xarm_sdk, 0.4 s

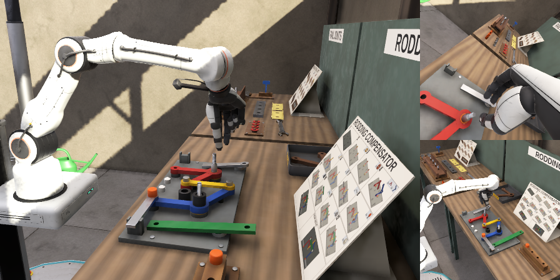R 680 63 990, 7 -1 -100, 9 100 -1, 35, tips 21 38 177, 33 95 178, 9 95 178, -14 57 94, -30 56 83. Base. Camera 794 -997 1341, -13 94 -31, 99 15 2
arm.set_servo_cartesian([679.9, 62.8, 989.8, -179.7, 4.3, 174.8])
arm.set_gripper_position(221)
arm.move_thumb(20.8, 38.1, 176.7)
arm.move_index(33.3, 94.9, 178.4)
arm.move_middle(8.5, 94.8, 178.1)
arm.move_ring(-14.2, 57.2, 93.7)
arm.move_little(-30.4, 56.2, 83.5)
base.move(0.0, 0.0, 0.0)

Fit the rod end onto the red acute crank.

arm.set_servo_cartesian([690.9, 130.5, 952.5, -180.0, 6.4, 177.8])
arm.set_gripper_position(223)
arm.move_thumb(21.0, 38.4, 176.2)
arm.move_index(33.3, 94.8, 178.4)
arm.move_middle(8.6, 94.7, 178.1)
arm.move_ring(-14.3, 57.3, 93.4)
arm.move_little(-29.5, 55.2, 84.2)
